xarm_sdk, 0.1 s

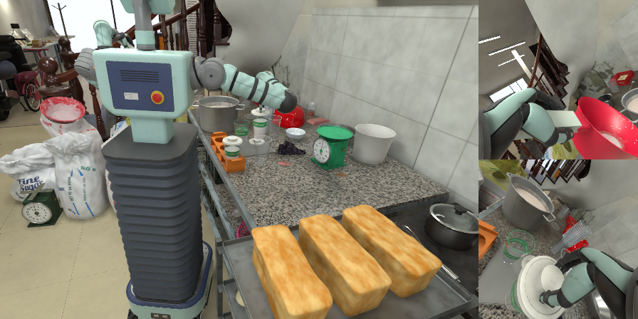R 421 -434 277, 0 0 -100, 100 -5 0, 43, tips 14 11 105, 19 67 106, 4 66 105. L 539 299 543, 43 -28 -86, -90 -5 -44, 27, tips 13 -18 104, 17 -57 105, 3 -58 105. Base. Camera -1030 -417 731, 88 6 -47, 8 -100 3
right.set_servo_cartesian([420.5, -434.0, 277.3, -179.9, 0.2, 87.0])
right.set_gripper_position(454)
right.move_thumb(13.8, 10.9, 104.8)
right.move_index(18.5, 67.3, 105.7)
right.move_middle(3.7, 65.8, 105.4)
left.set_servo_cartesian([538.7, 298.6, 542.9, -153.0, -15.7, -94.6])
left.set_gripper_position(281)
left.move_thumb(12.8, -18.1, 104.4)
left.move_index(17.5, -57.0, 105.3)
left.move_middle(3.4, -57.8, 105.1)
base.move(0.0, 0.0, 0.0)

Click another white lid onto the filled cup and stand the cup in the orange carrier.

right.set_servo_cartesian([405.5, -384.0, 276.4, -179.9, -0.3, 97.4])
right.set_gripper_position(293)
right.move_thumb(16.0, 46.0, 94.8)
right.move_index(17.3, 42.5, 99.6)
right.move_middle(4.1, 54.1, 102.4)
left.set_servo_cartesian([538.3, 298.9, 543.3, -152.9, -15.7, -94.7])
left.set_gripper_position(123)
left.move_thumb(15.2, -37.1, 99.4)
left.move_index(16.8, -44.9, 101.8)
left.move_middle(3.5, -52.4, 103.0)
